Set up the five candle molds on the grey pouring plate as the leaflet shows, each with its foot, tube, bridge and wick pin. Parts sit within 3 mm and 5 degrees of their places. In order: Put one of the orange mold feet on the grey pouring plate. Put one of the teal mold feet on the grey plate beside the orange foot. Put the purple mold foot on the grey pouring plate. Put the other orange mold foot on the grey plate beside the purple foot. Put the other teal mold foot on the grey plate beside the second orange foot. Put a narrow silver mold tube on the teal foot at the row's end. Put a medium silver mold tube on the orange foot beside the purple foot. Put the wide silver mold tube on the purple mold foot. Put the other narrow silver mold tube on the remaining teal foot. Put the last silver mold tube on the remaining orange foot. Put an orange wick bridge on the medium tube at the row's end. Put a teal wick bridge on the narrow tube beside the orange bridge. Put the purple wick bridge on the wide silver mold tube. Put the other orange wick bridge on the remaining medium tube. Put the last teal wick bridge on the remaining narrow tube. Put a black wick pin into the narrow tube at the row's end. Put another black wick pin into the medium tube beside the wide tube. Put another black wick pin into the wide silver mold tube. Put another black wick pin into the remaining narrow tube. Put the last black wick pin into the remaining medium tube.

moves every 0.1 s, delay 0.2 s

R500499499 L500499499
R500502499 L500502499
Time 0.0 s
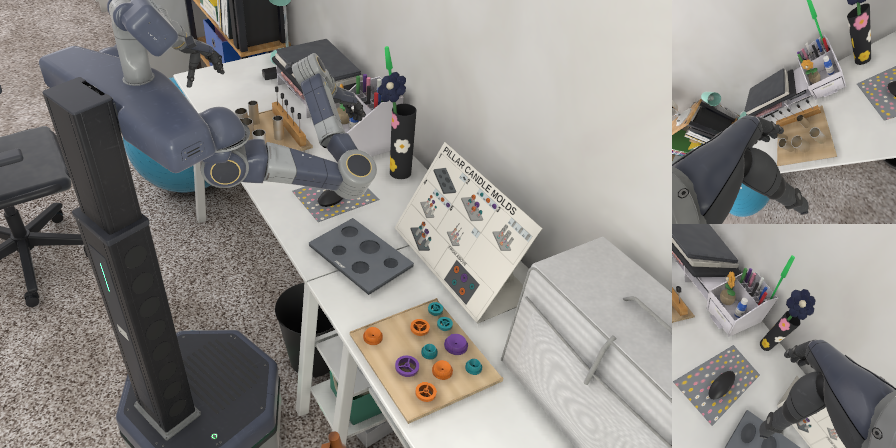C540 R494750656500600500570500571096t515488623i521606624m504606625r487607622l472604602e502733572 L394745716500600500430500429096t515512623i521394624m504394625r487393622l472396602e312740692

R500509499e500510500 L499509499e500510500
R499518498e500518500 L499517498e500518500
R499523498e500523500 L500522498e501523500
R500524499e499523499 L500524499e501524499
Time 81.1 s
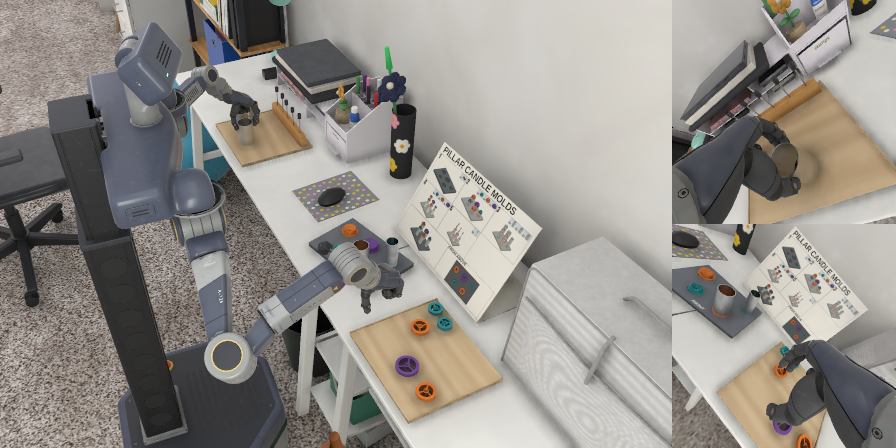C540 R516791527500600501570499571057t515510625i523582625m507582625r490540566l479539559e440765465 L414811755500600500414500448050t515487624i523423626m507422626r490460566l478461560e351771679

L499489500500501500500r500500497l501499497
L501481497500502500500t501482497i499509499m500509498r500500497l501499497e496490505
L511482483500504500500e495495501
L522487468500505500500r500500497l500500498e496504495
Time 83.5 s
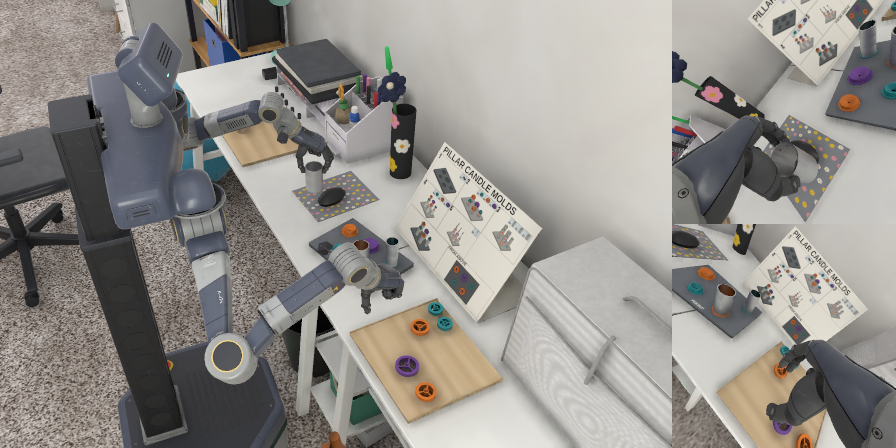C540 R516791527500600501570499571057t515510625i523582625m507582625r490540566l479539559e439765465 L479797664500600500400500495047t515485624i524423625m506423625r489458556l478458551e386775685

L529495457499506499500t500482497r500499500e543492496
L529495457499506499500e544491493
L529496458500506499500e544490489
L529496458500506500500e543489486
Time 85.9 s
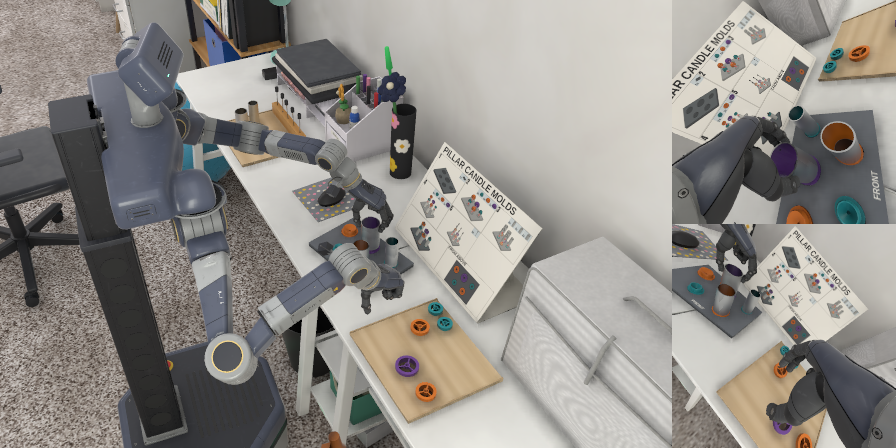C540 R516791527500600501570499571057t515510625i523582625m507582625r490540566l479539559e439765465 L516807612500600500403500523047t515485624i524424625m506422625r490457556l478458551e430769668

L498501500
hold
hold
L499499501t502482497i498510498
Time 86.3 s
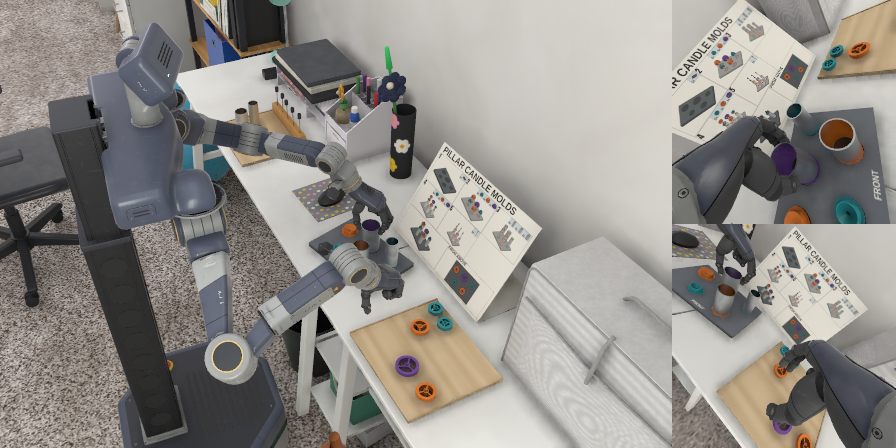C540 R516791527500600501570499571057t515510625i523582625m507582625r490540566l479539559e439765465 L516808612500600500403500523047t515485624i524424625m506422625r490457556l478458551e430770668

hold
L499499502
L499499502
hold
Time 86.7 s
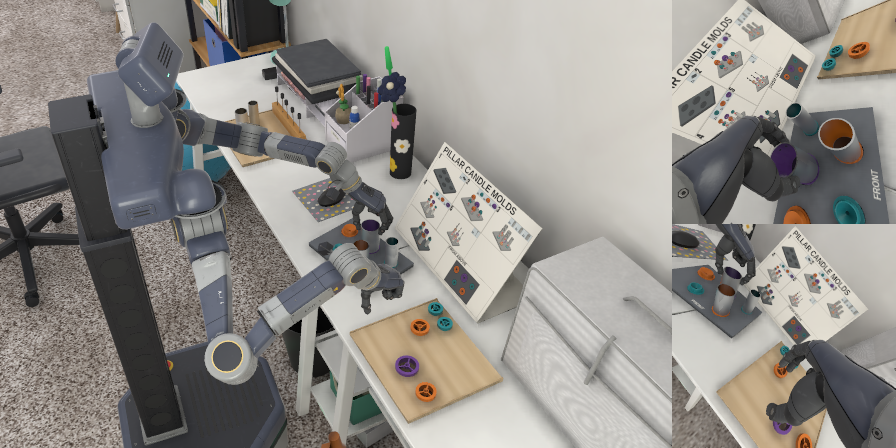C540 R516791527500600501570499571057t515510625i523582625m507582625r490540566l479539559e439765465 L516808613500600500403500523047t515485624i523424625m506423625r490457556l478458551e429770668

hold
Lt500491499i500505499m500505499
L499499501501499500500t499500500i500501500m500501500
Lt500501500i500498500m500498500
Lt500502500i500497500m500497500
Lt500503500i500496500m500496500
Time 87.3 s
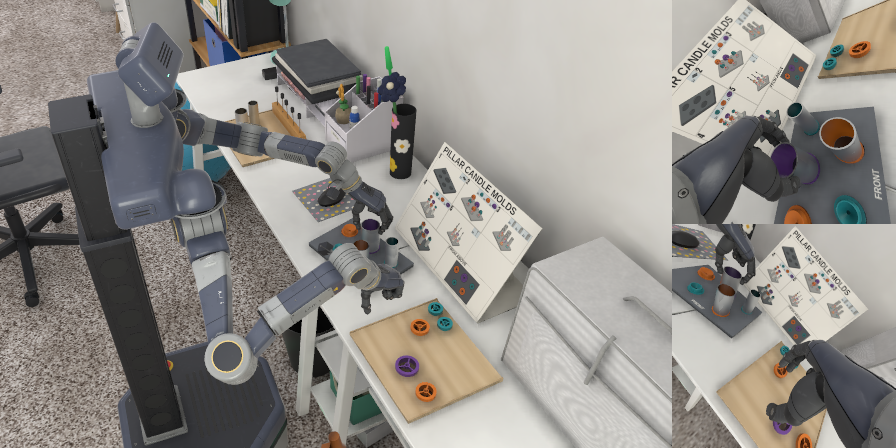C540 R516791527500600501570499571057t515510625i523582625m507582625r490540566l479539559e439765465 L516808613500600500403500523049t515487624i523423625m506422625r490457556l478458551e430770668

L499498500500499500500t500506500i500493500m500494500r500501502l500501501
L499489500r500500504l501503503e503493503
L498478501500499499500t500503500r500501503l501502505e505489505
L495467507500494499500r500502506l501501503e504487507
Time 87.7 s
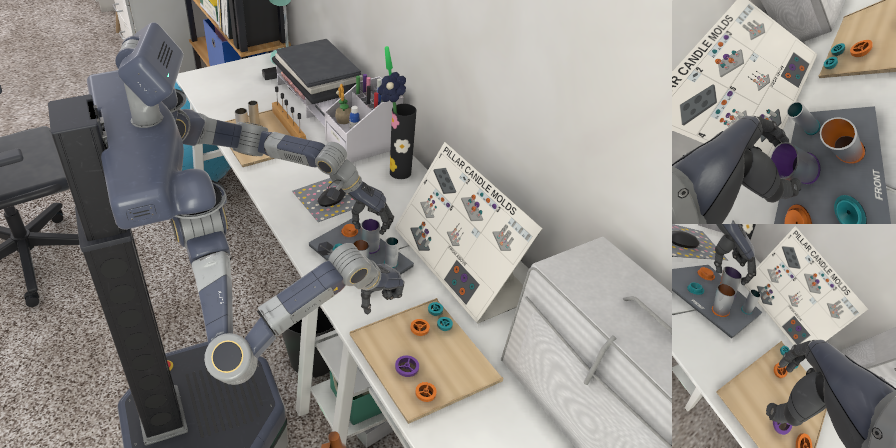C540 R516791527500600501570499571057t515510625i523582625m507582625r490540566l479539559e439765465 L516808613499600500402499522059t515491624i523417625m506416625r490458557l478459551e430769668

L490464515499489500500m500499500l500500502
L482476530500487500500r500500503l500500502
L475491543500487500500t500499500i501500500r500500502
L472498548500487501500r500500502l501500502e468508521
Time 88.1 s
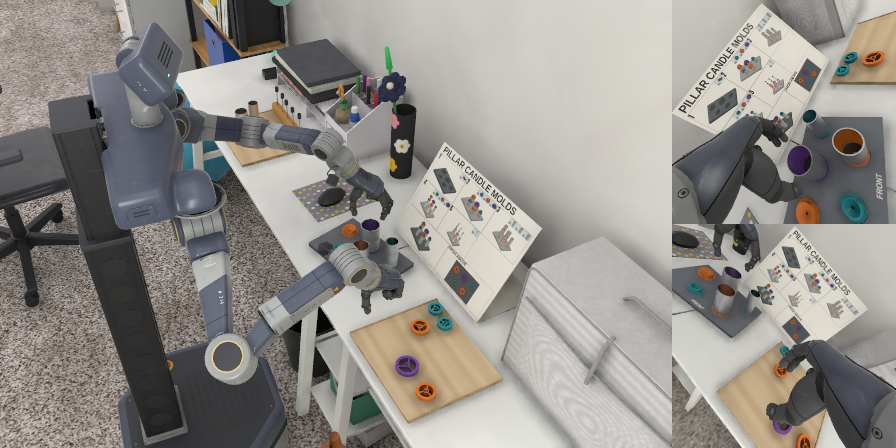C540 R516791527500600501570499571057t515510625i523582625m507582625r490540566l479539559e439765465 L514796616500600500401500513063t515493624i523415625m506415625r490460563l478461555e431765671

L472500548500487501500e466507520
L473500548500488500500r500500502l501500502e465508516
L472500547500487500500e464509513
L472499548500487500500e465507510
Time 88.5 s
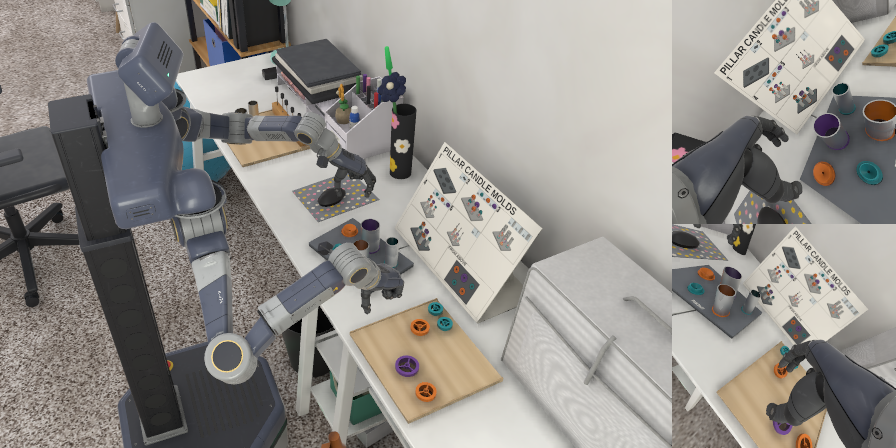C540 R516791527500600501570499571057t515510625i523582625m507582625r490540566l479539559e439765465 L501793639500600500400500490063t515492624i524415625m506414625r490459565l479461558e413769681

L472499548500487501500l500500501e465506508
L472499548501487501500e466505506
L472500547501487500500e467505504
L473499547500488500500e468504503
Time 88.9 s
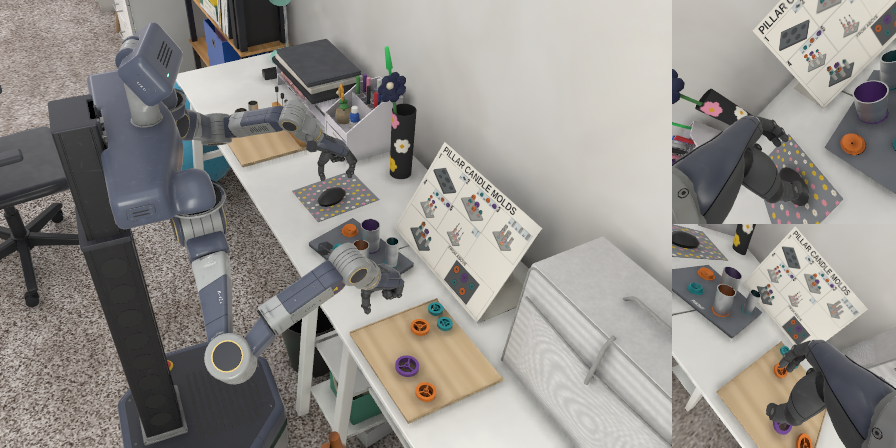C540 R516791527500600501570499571057t515510625i523582625m507582625r490540566l479539559e439765465 L489793660500600500405500470063t515492624i524415625m506414625r490459567l479461559e396773685

L473499548500487500500e470503501
L473499548500487500500e472502499
L472499547500487500500e474502498
L472499547500487500500e477501498
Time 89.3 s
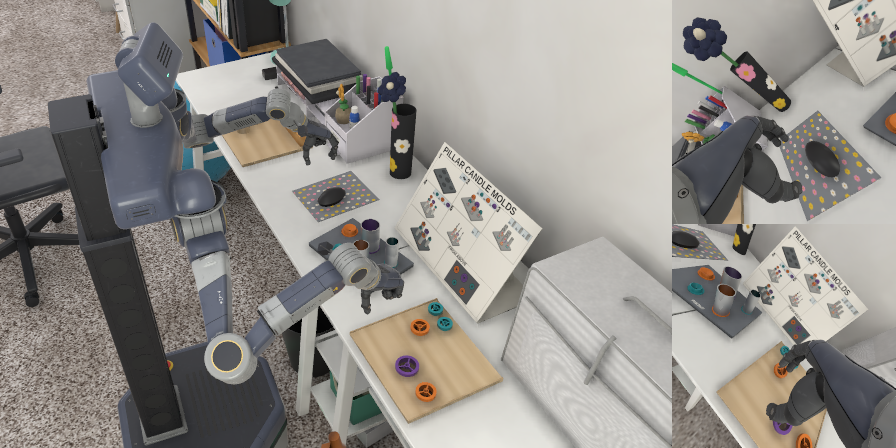C540 R516791527500600501570499571057t515510625i523582625m507582625r490540566l479539559e439765465 L477793681501600500412501452063t515492624i524415625m506414625r490459567l479461560e382775685

L473499548501487501500e480499499
L473499548501487501500e482498499
L473499548500487500500e483497499
L472499547500487500500e485497500
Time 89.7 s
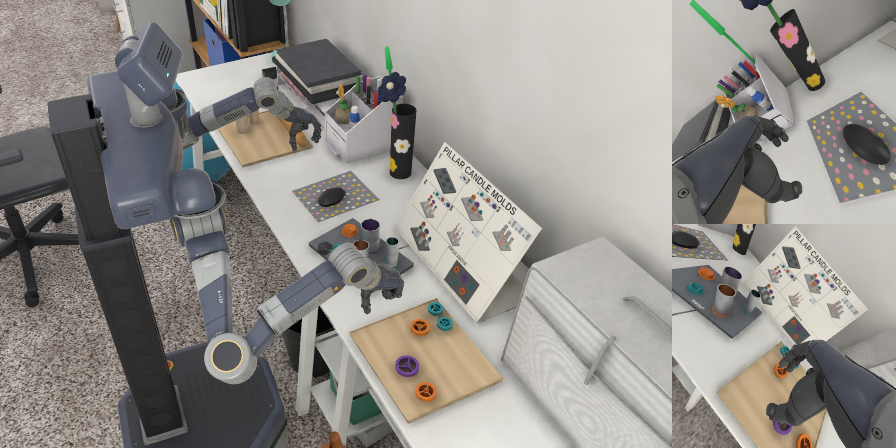C540 R516791527500600501570499571057t515510625i523582625m507582625r490540566l479539559e439765465 L465793703500600500424500435063t515492624i524415625m506414625r490459567l479461560e372775684

L472499547501487500500e488496501
L473499547501487500500e490495501
L473499547500487500500e492494502
L472499547500487500500e494493504
